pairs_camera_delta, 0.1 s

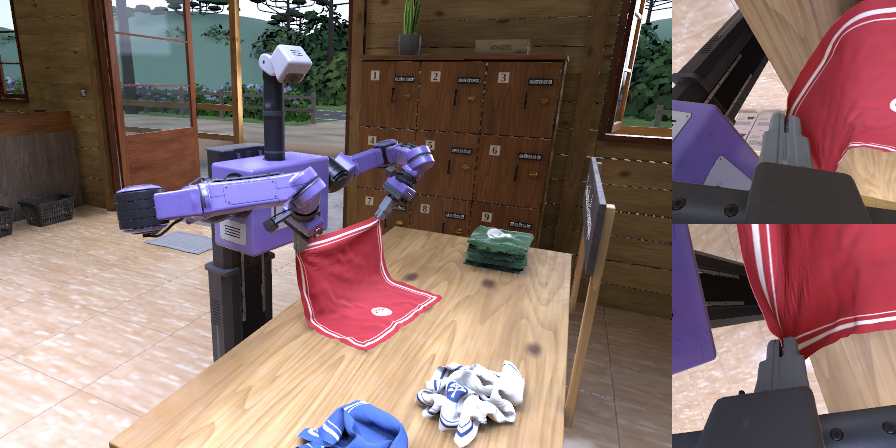R -90 55 1190, -10 65 75, 71 58 -40, 2. L 141 -28 1481, -55 81 18, 45 48 -75, 2. Base. Camera 1414, 2 -96 -29

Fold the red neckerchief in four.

R: position x=+13 y=+14 z=-11 rotation rx=+0.1 ry=-0.2 rz=+0.4 grip=-2 | L: position x=+15 y=+15 z=-12 rotation rx=+0.3 ry=-0.7 rz=+0.5 grip=-2 | base forward=+0 left=+0 turn_left=+0.0
